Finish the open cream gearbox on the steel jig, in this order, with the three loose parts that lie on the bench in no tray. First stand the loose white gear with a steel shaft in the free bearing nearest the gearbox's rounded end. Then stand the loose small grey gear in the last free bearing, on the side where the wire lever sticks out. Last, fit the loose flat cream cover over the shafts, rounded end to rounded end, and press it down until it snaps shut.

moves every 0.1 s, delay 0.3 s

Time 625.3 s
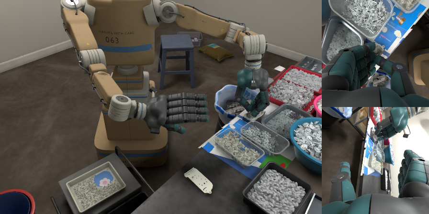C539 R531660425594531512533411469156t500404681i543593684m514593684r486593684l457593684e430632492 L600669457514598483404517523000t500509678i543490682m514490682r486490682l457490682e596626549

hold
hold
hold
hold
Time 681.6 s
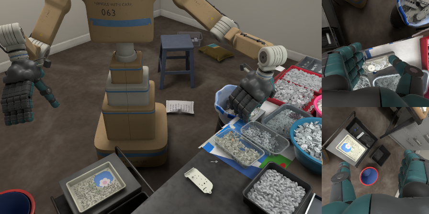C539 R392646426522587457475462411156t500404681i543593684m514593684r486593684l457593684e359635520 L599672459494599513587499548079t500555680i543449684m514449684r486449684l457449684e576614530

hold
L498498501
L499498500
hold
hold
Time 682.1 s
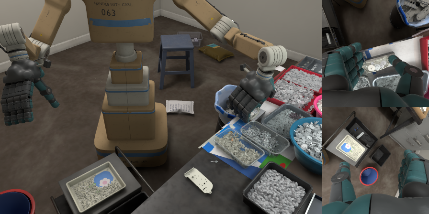C539 R392646426522587457475462411156t500404681i543593684m514593684r486593684l457593684e359635520 L599672459494599513587499548079t500555680i543449684m514449684r486449684l457449684e576614530

L500498501
L500498502
hold
L499498503
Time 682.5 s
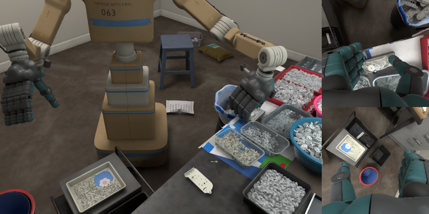C539 R392646426522587457475462411156t500404681i543593684m514593684r486593684l457593684e359635520 L599672459494599513587499548079t500555680i543449684m514449684r486449684l457449684e576614530

hold
L498499502
hold
hold
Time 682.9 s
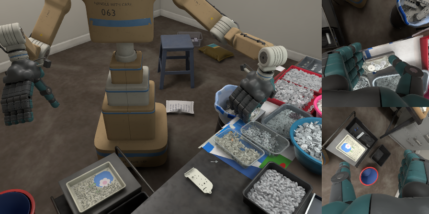C539 R392646426522587457475462411156t500404681i543593684m514593684r486593684l457593684e359635520 L599672459494599512588499548079t500555680i543449684m514449684r486449684l457449684e576614530

L498498501
hold
hold
L499498501
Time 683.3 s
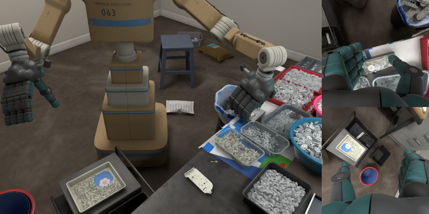C539 R392646426522587457475462411156t500404681i543593684m514593684r486593684l457593684e359635520 L599673459494599512587499549079t500555680i543449684m514449684r486449684l457449684e576614530

hold
hold
L499498502
hold
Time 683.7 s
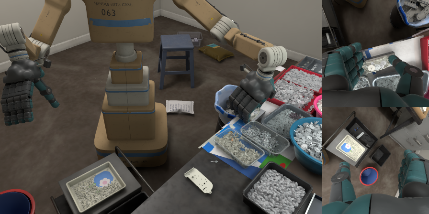C539 R392646426522587457475462411156t500404681i543593684m514593684r486593684l457593684e359635520 L599673459494599512587499549079t500555680i543449684m514449684r486449684l457449684e576614530

hold
hold
hold
hold
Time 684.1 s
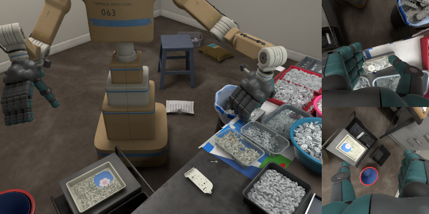C539 R392646426522587457475462411156t500404681i543593684m514593684r486593684l457593684e359635520 L599673459494599512587499548079t500555680i543449684m514449684r486449684l457449684e576614530

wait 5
Lt500492500i500503500m500503500r500503499l500503499
Lt500499500i500501500m500501500r500501500l500501500
Lt500501500i500499500m500499500r500499500l500499500
Lt500501500i500498500m500498500r500498500l500498500
Lt500502500i500497500m500498500r500497500l500498500
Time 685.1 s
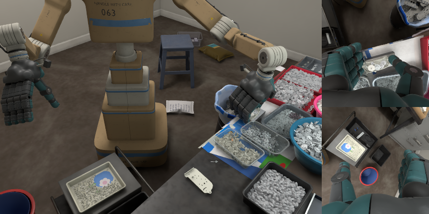C539 R392646426522587457475462411156t500404681i543593684m514593684r486593684l457593684e359635520 L599673459494599512587499548079t500555680i543449684m514449684r486449684l457449684e576614530

Lt500502500i500497500m500497500r500497500l500497500
Lt500508500i500492500m500492500r500491500l500491500
Lt500512500i500489500m500489500r500489500l500487500
Lt500509500l500491500
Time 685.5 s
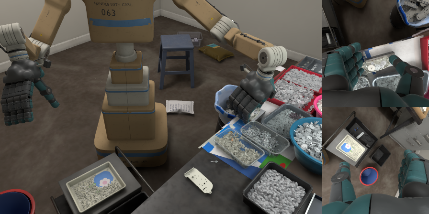C539 R392646426522587457475462411156t500404681i543593684m514593684r486593684l457593684e359635520 L599673459494599512587499549084t500557680i543447684m514447684r486447684l457447684e576614530

hold
hold
L499497501
hold
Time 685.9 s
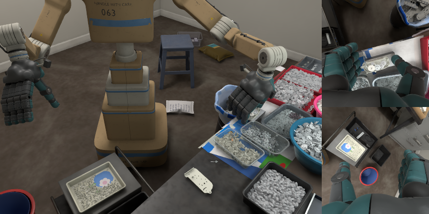C539 R392646426522587457475462411156t500404681i543593684m514593684r486593684l457593684e359635520 L599673459494599513587499548102t500565680i543437684m514437684r486437684l457437684e576614530

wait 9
L495497505
L490496508
L489495510
L490495510
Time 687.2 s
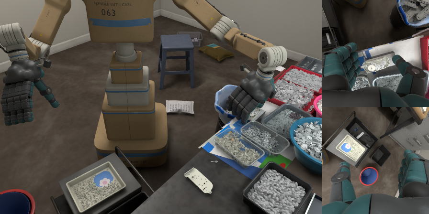C539 R392646426522587457475462411156t500404681i543593684m514593684r486593684l457593684e359635520 L599673459494599512587499548105t500567680i543436684m514436684r486436684l457436684e576614530

L491496510
L492496510
L493496510
L496497511
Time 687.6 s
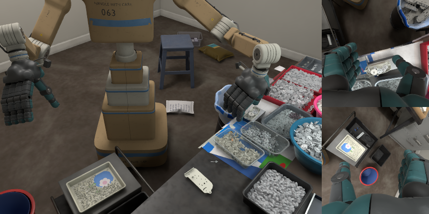C539 R392646426522587457475462411156t500404681i543593684m514593684r486593684l457593684e359635520 L595672463495599512587499548105t500567680i543436684m514436684r486436684l457436684e578617535

L501497511
L504498510
L506498509
L506497509
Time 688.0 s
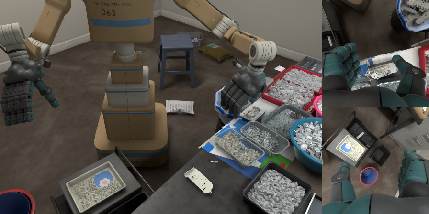C539 R392646426522587457475462411156t500404681i543593684m514593684r486593684l457593684e359635520 L592671467495599512588499548105t500567680i543436684m514436684r486436684l457436684e580618540

L506497508
L505498507
L504498506
L503498506
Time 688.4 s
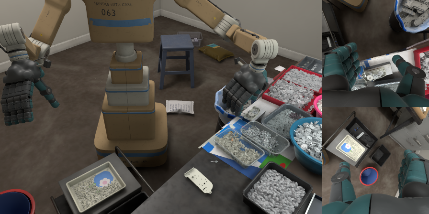C539 R392646426522587457475462411156t500404681i543593684m514593684r486593684l457593684e359635520 L595671471494599512587499548105t500567680i543436684m514436684r486436684l457436684e583617543

L503498506
L504498506
L504497506
L503497506
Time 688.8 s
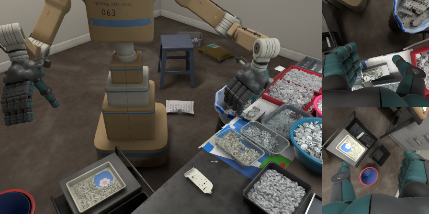C539 R392646426522587457475462411156t500404681i543593684m514593684r486593684l457593684e359635520 L597671473494599512587499549105t500567680i543436684m514436684r486436684l457436684e584616545

L503498506
L504498506
L503498505
L502498505
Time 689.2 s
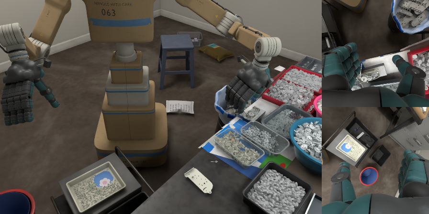C539 R392646426522587457475462411156t500404681i543593684m514593684r486593684l457593684e359635520 L599671475494599512587499548105t500567680i543436684m514436684r486436684l457436684e586615548

hold
L500496502
L498491499
L496486498
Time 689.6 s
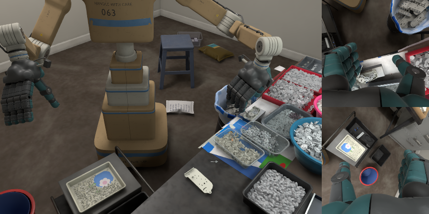C539 R392646426522587457475462411156t500404681i543593684m514593684r486593684l457593684e359635520 L601671477494599512587499548105t500567680i543436684m514436684r486436684l457436684e587614549

L497483498
L498482498
L499483499
L499486499
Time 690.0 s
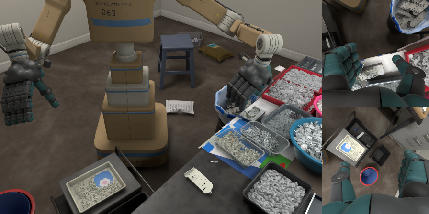C539 R392646426522587457475462411156t500404681i543593684m514593684r486593684l457593684e359635520 L600667476494599512587499548105t500567680i543436684m514436684r486436684l457436684e587613549

L499491500
hold
hold
hold
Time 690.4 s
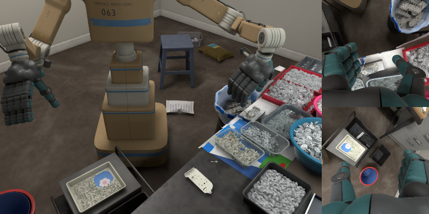C539 R392646426522587457475462411156t500404681i543593684m514593684r486593684l457593684e359635520 L600661474494599512587499548105t500567680i543436684m514436684r486436684l457436684e588610547

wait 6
L498496490497500498500t500495500i500504500m500504500r500504500l500504500
L497493477494499497500t500489500i500510500m500510500r500510500l500510500
L495491467493498496500t500488500i500511500m500511500r500511500l500511500
L493490461491498495500t500488500i500511500m500511500r500511500l500511500
L492489459491498494500t500488500i500512500m500512500r500512500l500512500
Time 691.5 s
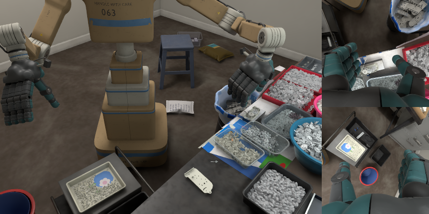C539 R392646426522587457475462411156t500404681i543593684m514593684r486593684l457593684e359635520 L600661473495599511587499548104t500567680i543437684m514437684r486437684l457437684e587610546

L491488459491498494500t500488500i500512500m500512500r500512500l500512500
L490487460491498494500t500488500i500512500m500512500r500512500l500512500
L489487461491498494500t500488500i500512500m500512500r500512500l500512500
R499498501500500500500 L488486461491498495500t500488500i500513500m500513500r500513500l500513500
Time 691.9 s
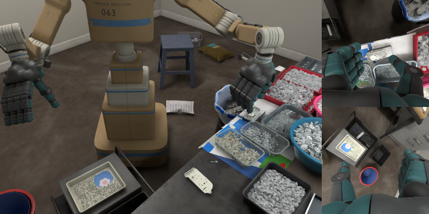C539 R392646426522587457475462411156t500404681i543593684m514593684r486593684l457593684e359635520 L598658456501600500586499551078t500554680i543450684m514450684r486450684l457450684e582611536

L486486460491498495500t500488500i500513500m500513500r500513500l500513500
L484486461492498494500t500488500i500513500m500513500r500513500l500513500
R499499502 L481486462492498494500t500488500i500513500m500513500r500513500l500513500
L479485463493498495500t500488500i500506500m500506500r500506500l500506500
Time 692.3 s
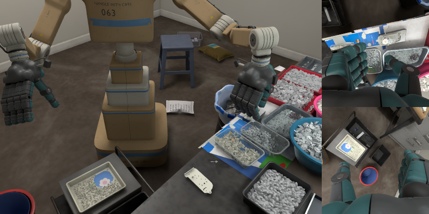C539 R392646426522587457475462411156t500404681i543593684m514593684r486593684l457593684e359635520 L595654440508599489584499554055t500543680i543463684m514463684r486463684l457463684e574611525

L478485464493499495500t500492500
L476485465494499494500t500497499i500503499m500503499r500503499l500503499
L474487467494499494500t500498500
L470486468495500494500t500499500i500501500m500501500r500501500l500501500
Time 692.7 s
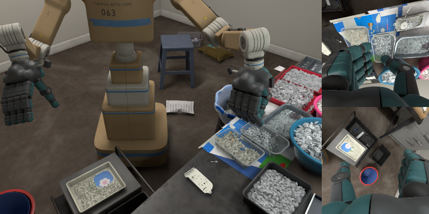C539 R392646426522587457475462411156t500404681i543593684m514593684r486593684l457593684e359635520 L587648420517596478582499557024t500529681i543479684m514479684r486479684l457480684e564609514

L469487470496501493500t500497499i500501500m500501500r500501500l500501500
L466487472496501493500t500498500
L465489475497501493500t500499500
L469490480497502494500t500497500i500501500m500501500r500501500l500501500
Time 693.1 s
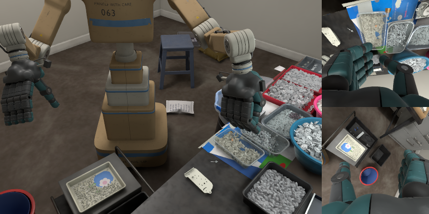C539 R392646426522587457475462411156t500404681i543593684m514593684r486593684l457593684e359635520 L577643405525593472581496558018t500525680i543482683m514482683r486482683l457482683e551606503

L475492487498502495500
L487495495
R500498501 L496497499
L500499502
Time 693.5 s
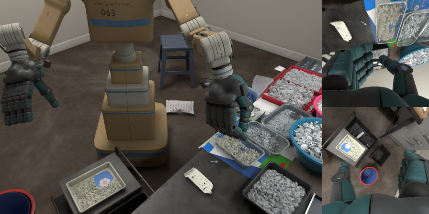C539 R392646426522587457475462411156t500404681i543593684m514593684r486593684l457593684e359635520 L563639393533589468581491557016t500524680i543482683m514482683r486482683l457482683e537601496

hold
L500499503
R500503501 L500503503
R500510501e504510497 L500510502e497505496
